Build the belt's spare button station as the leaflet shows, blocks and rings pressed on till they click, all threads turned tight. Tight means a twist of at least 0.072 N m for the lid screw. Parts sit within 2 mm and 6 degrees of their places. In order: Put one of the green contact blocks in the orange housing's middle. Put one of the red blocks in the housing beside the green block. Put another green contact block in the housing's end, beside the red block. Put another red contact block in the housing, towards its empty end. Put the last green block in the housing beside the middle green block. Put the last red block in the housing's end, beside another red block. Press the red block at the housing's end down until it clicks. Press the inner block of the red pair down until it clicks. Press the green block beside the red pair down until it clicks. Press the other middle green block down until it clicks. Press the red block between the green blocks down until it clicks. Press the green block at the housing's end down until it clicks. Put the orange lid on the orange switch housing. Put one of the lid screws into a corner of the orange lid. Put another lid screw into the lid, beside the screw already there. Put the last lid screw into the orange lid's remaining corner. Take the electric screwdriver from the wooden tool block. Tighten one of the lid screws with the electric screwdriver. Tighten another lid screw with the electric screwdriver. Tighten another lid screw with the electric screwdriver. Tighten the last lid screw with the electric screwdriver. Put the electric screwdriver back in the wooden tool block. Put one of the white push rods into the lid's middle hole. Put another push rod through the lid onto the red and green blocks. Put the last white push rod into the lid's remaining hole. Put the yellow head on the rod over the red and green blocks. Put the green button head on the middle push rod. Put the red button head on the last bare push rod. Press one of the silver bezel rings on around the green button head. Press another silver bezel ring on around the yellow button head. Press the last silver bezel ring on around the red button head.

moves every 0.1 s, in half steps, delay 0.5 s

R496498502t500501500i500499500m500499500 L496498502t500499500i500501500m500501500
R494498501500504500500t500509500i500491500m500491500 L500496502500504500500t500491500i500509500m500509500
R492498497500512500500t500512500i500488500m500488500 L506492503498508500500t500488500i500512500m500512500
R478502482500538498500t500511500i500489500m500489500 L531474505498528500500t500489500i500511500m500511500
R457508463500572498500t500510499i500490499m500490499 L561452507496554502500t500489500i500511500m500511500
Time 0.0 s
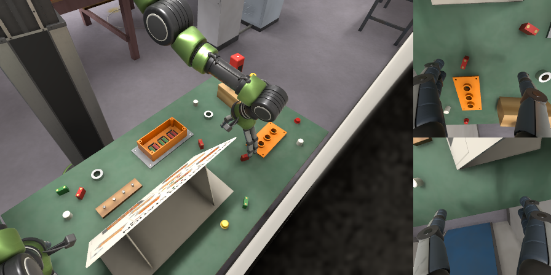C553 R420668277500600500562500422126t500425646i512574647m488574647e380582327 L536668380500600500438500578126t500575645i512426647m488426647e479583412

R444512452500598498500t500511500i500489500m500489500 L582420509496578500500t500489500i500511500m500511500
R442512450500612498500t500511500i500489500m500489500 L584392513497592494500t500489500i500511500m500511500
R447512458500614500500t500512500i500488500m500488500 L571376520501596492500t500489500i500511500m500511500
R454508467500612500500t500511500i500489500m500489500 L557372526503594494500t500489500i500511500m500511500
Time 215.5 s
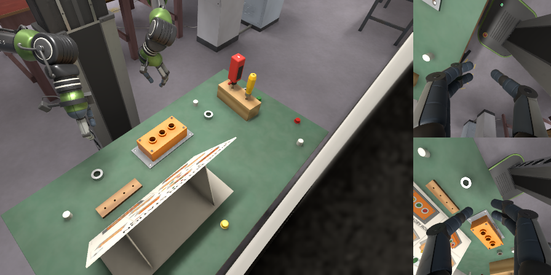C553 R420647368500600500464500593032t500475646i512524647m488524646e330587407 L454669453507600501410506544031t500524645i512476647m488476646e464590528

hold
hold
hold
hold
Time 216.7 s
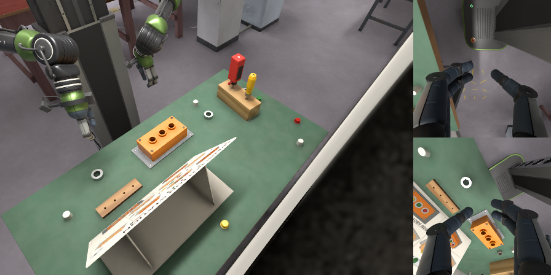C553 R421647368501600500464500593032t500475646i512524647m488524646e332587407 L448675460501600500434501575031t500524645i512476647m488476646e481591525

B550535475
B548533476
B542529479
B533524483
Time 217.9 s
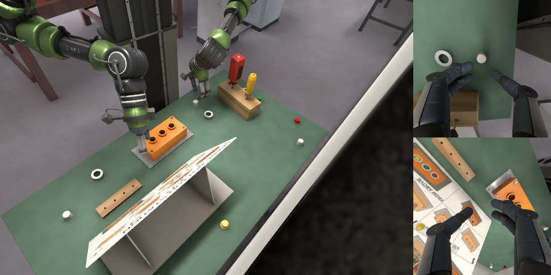C553 R461647357500600500478500598032t500475646i512524647m488524646e377587409 L501675445500600500446500584031t500524645i512476647m488476646e543591504

hold
hold
hold
L496500498
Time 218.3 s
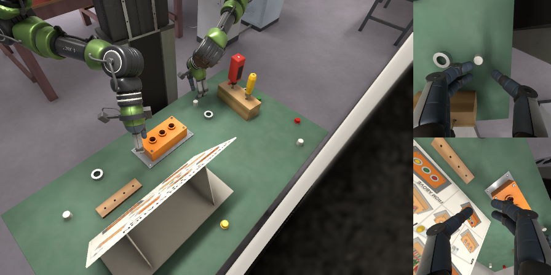C553 R460647358500600500478500598032t500475646i512524647m488524646e377587409 L500675445500600500446500584031t500524645i512476647m488476646e542591504

L493504491500504500500
L488510483500506500500
L490516483500506500500
L493520489
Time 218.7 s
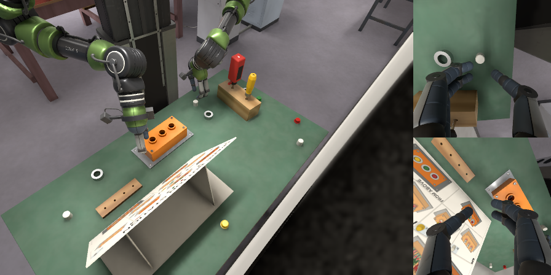C553 R460647358500600500478500598032t500475646i512524647m488524646e378587409 L500675445500600500446500584031t500524645i512476647m488476646e542591504

L497516494
hold
hold
hold
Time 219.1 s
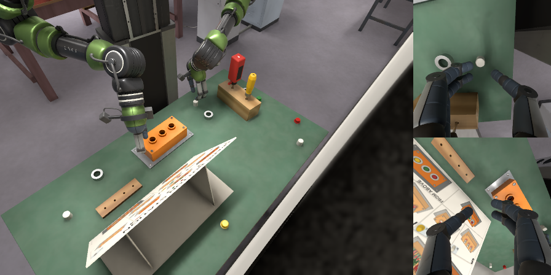C553 R460647358500600500478500598032t500475646i512524647m488524646e377587409 L499676443500600500448500585031t500524645i512476647m488476646e543592501

hold
hold
hold
hold
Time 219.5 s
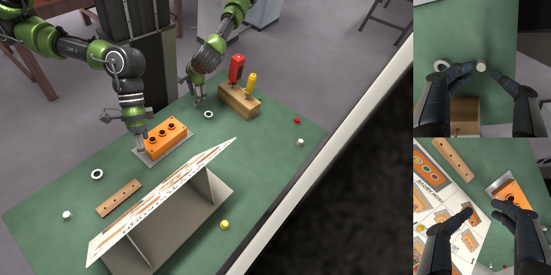C553 R460647358500600500478500598032t500475646i512524647m488524646e377587409 L498678442500600500448500586031t500524645i512476647m488476646e542593500

L500514502
L500528502
L500538502
L500536500
L500524500500502502500
L500512498
L500504500
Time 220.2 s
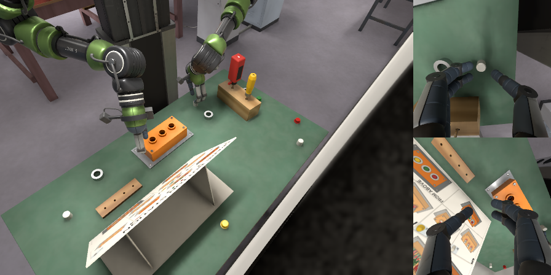C553 R460647358500600500478500598032t500475646i512524647m488524646e377587409 L498679442500600500448500586031t500524645i512476647m488476646e542594500

hold
hold
Lt500492500i500508500m500508500
Lt500499500i500501500m500501500
